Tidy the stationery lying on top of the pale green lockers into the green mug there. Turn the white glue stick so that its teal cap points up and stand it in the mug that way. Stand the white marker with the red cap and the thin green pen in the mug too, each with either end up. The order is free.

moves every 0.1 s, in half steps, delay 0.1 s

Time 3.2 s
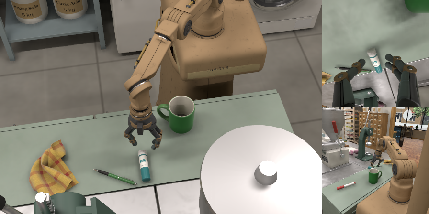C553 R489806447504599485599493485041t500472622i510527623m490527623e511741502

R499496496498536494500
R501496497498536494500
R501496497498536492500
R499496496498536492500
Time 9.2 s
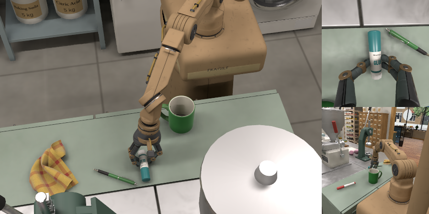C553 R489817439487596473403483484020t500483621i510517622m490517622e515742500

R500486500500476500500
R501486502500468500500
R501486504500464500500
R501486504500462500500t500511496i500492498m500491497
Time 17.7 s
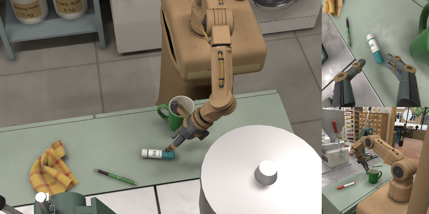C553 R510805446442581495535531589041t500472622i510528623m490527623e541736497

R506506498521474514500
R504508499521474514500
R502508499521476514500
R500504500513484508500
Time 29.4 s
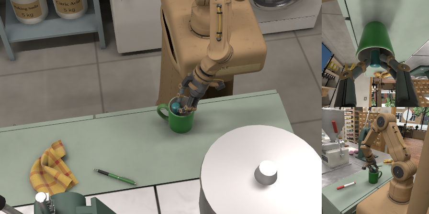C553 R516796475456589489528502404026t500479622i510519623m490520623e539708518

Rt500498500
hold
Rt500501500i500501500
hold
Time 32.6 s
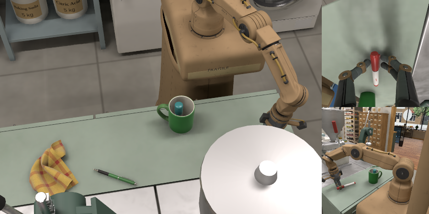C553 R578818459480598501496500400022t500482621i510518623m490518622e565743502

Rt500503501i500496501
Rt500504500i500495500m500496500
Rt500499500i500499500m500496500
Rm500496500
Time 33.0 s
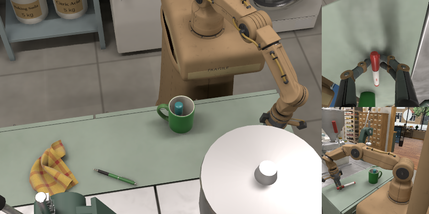C553 R578818459480598501496500400018t500483622i510516624m490515623e565743502

Rt500503499i500497499m500499500
Rt500509497i500493498m500497499
Rt500514495i500490496m500494497
Rt500514495i500489496m500491497
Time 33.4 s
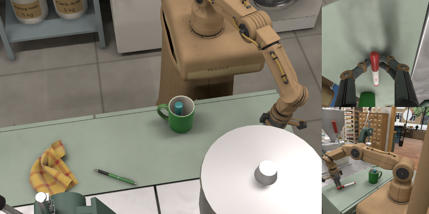C553 R578818459480598501496500400015t500485622i510515623m490514623e565743502

Ri500488496m500491497
hold
hold
Ri500489496
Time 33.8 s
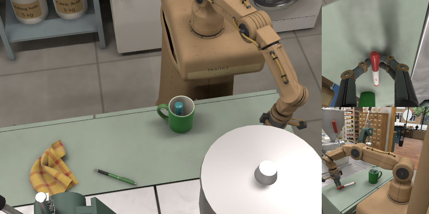C553 R578818460480598501496500400014t500485622i510514623m490514623e565743502

hold
R498500501
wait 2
R494470502
R490440503499500496500
R484432503493504485500
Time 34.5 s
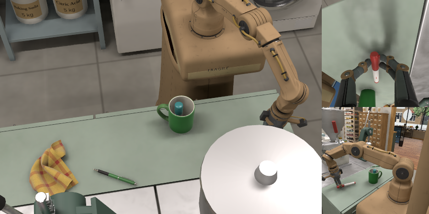C553 R577811460481598501496500400013t500486622i510513623m490514623e564737503

R477434506489506472500
R471436509489508466500
R468438511488508464500
R464440512489506466500
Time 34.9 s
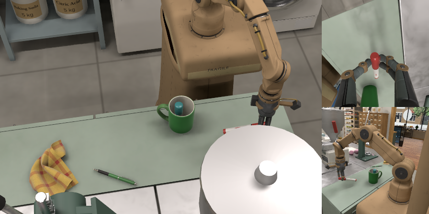C553 R572797461505600491489492401013t500486622i510513623m490514623e552717511

R462442512489506466500
R459444511489508466500
R456446512489508466500
R454450513489506466500
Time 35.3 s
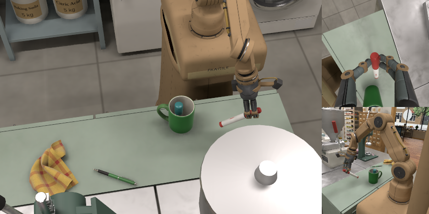C553 R564784464530593481481486403013t500486622i510513623m490514623e541706521

R454452513489506466500
R452456514488506464500
R448458515488506464500
R446460515489506466500
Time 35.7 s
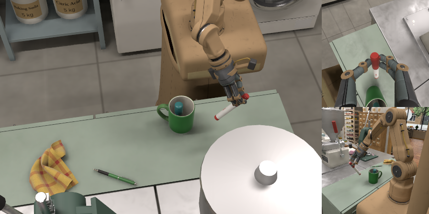C553 R554774467553580470472483406013t500486622i510513623m490514623e533702529

R446462514487506466500
R444466514486506464500
R440470517488506464500
R439474518488506464500
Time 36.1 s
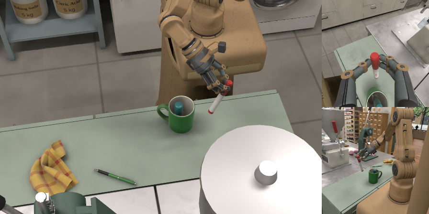C553 R542765471569559459462482409013t500486622i510513623m490514623e525702532

R438478516488506464500
R436488517488506464500
R435498519489506466500
R442516517491504471500
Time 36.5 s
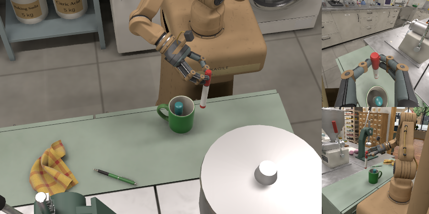C553 R528761475579534450453484413013t500486622i510513623m490514623e513707530

R452530514493502477500
R473524509498502486500
R492510502
hold
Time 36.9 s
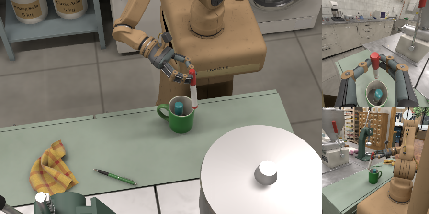C553 R521765477582523447449486415013t500486622i510513623m490514623e504713528

hold
hold
hold
R501502496
hold
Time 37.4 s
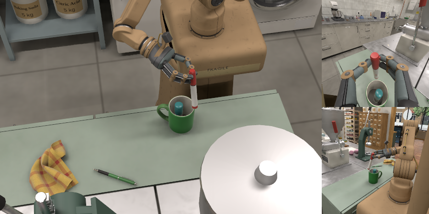C553 R522765477582524448450486415013t500486622i510513623m490514623e505713528

hold
hold
R496502493512492505500
R492504488523484512500
R491506484526484515500
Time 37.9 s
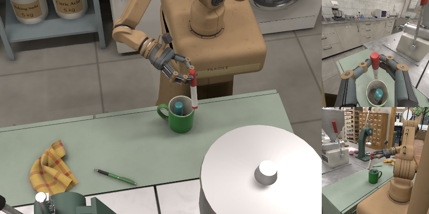C553 R521766476583529453454490412013t500486622i510513623m490514623e505714526

R491510484526486515500
R495530491516492510500i500491497m500490496
R499550496
R499560498500500500500
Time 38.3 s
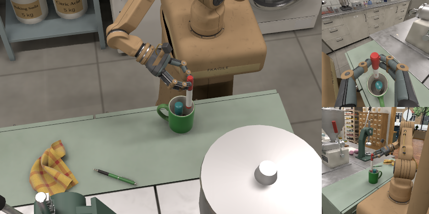C553 R520771474584542465462500408013t500486622i510513623m490514623e504717522

R499562498
R500564500
R500560500
R499546498
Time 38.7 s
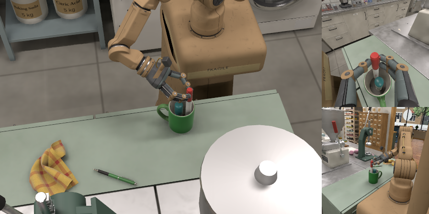C553 R520785474584541465462500407013t500486622i510513623m490514622e500725519

R499532498
R500516500
hold
R499500498
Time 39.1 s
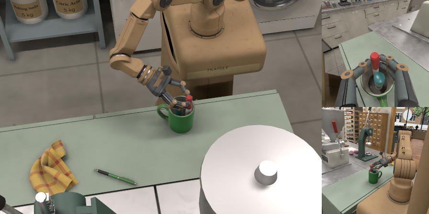C553 R520791474584542465462500408013t500486622i510513623m490514622e499728518

hold
Rm500491497
Rt500503500i500499500m500499500
Rt500485506i500514504m500513504
Rt500465505i500535504m500531505
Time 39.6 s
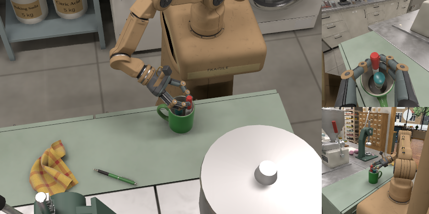C553 R520791474584542465462500408018t500483624i510515624m490516624e499728518

Rt500456500i500543501m500540502
Rt500465495m500535497
Ri500521495m500523495
Rt500491496
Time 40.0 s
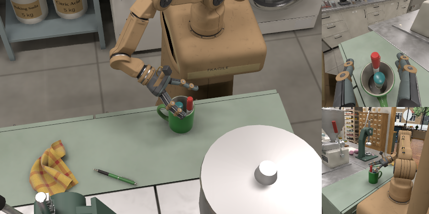C553 R520791474584542465462500408103t500440624i510557626m490557625e499728518

hold
R500498500t500498499i500503499
R499484498
R499466498
